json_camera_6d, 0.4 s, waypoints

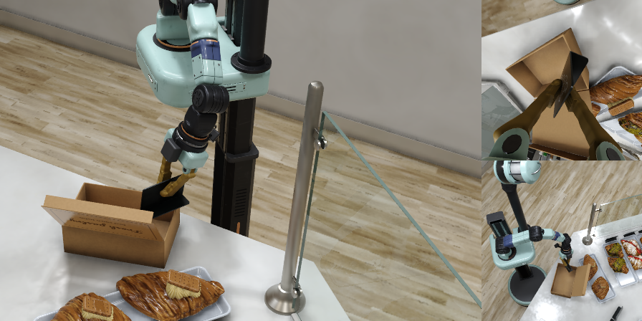R -148 54 1549, -42 74 52, 56 66 -49, 1. Camera 1135, 7 -79 -60
{"arm": {"position": [-0.148, 0.054, 1.549], "rotation": [0.714, -0.092, 0.694, 0.564, 0.663, -0.492], "gripper": 0.001}}

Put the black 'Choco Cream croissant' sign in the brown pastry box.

{"arm": {"position": [-0.205, 0.048, 1.557], "rotation": [0.770, -0.002, 0.637, 0.428, 0.743, -0.515], "gripper": 0.000}}
